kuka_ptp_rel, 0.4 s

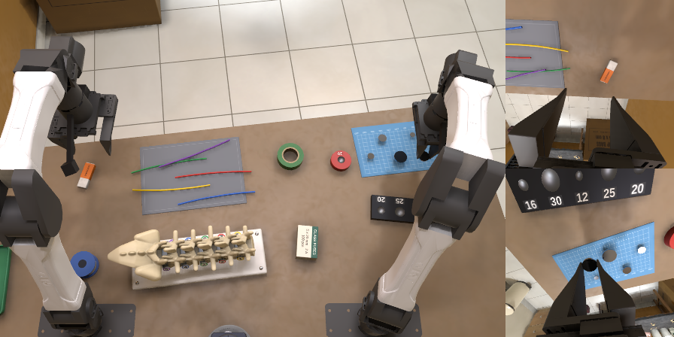R joints -19 32 75 72 90 -18, 410 -434 66, 1 -1 -100, 2 100 -1, 24. L joints 0 25 73 82 88 -3, 397 295 124, -1 -3 -100, 5 100 -3, 75. Camera -1 -44 1034, 36 0 -93, 0 -100 0

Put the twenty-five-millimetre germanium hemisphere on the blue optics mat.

R: PTP_REL {A1 -0.43, A2 8.63, A3 -7.95, A4 0.78, A5 0.10, A6 -0.75}
R: GRIP(22.7)
